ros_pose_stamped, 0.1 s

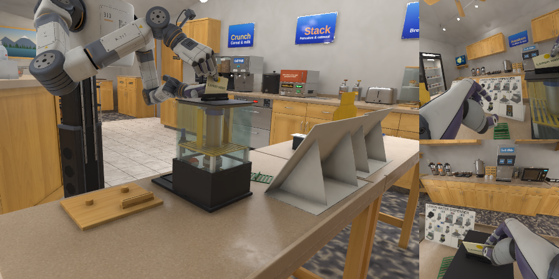R 645 -139 1163, 26 52 -82, 91 -42 2, 0, tips 15 39 124, 17 51 125, 6 45 63, -10 43 56, -22 42 51. L 519 95 1052, 68 -36 -64, -73 -33 -59, 19, tips 15 -23 124, 15 -70 125, 6 -43 74, -10 -40 66, -21 -39 60. Camera 1012 -919 1174, -42 88 -23, 90 44 4
right_pose: {position: {x: 0.6449, y: -0.1390, z: 1.1627}, orientation: {x: -0.801, y: -0.515, z: -0.261, w: 0.156}}
right_gripper: {position: 0.0000}
right_thumb: {thumb_x: 0.0154, thumb_y: 0.0386, thumb_z: 0.1239}
right_index: {index_x: 0.0169, index_y: 0.0506, index_z: 0.1250}
right_middle: {middle_x: 0.0064, middle_y: 0.0447, middle_z: 0.0629}
right_ring: {ring_x: -0.0099, ring_y: 0.0431, ring_z: 0.0560}
right_little: {little_x: -0.0220, little_y: 0.0416, little_z: 0.0508}
left_pose: {position: {x: 0.5189, y: 0.0947, z: 1.0522}, orientation: {x: -0.703, y: 0.572, z: -0.415, w: 0.083}}
left_gripper: {position: 0.0186}
left_thumb: {thumb_x: 0.0154, thumb_y: -0.0234, thumb_z: 0.1239}
left_index: {index_x: 0.0153, index_y: -0.0705, index_z: 0.1252}
left_middle: {middle_x: 0.0064, middle_y: -0.0434, middle_z: 0.0740}
left_ring: {ring_x: -0.0099, ring_y: -0.0401, ring_z: 0.0659}
left_little: {little_x: -0.0215, little_y: -0.0389, little_z: 0.0597}

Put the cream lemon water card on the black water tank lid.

right_pose: {position: {x: 0.6434, y: -0.1420, z: 1.1575}, orientation: {x: -0.795, y: -0.510, z: -0.282, w: 0.172}}
right_thumb: {thumb_x: 0.0199, thumb_y: 0.0541, thumb_z: 0.1181}
right_index: {index_x: 0.0191, index_y: 0.0359, index_z: 0.1189}
right_middle: {middle_x: 0.0064, middle_y: 0.0448, middle_z: 0.0629}
right_ring: {ring_x: -0.0101, ring_y: 0.0425, ring_z: 0.0558}
right_little: {little_x: -0.0216, little_y: 0.0416, little_z: 0.0507}
left_pose: {position: {x: 0.5188, y: 0.0945, z: 1.0523}, orientation: {x: -0.703, y: 0.572, z: -0.415, w: 0.083}}
left_gripper: {position: 0.0189}
left_thumb: {thumb_x: 0.0153, thumb_y: -0.0235, thumb_z: 0.1239}
left_index: {index_x: 0.0153, index_y: -0.0702, index_z: 0.1252}
left_middle: {middle_x: 0.0063, middle_y: -0.0435, middle_z: 0.0742}
left_ring: {ring_x: -0.0100, ring_y: -0.0404, ring_z: 0.0652}
left_little: {little_x: -0.0209, little_y: -0.0394, little_z: 0.0598}
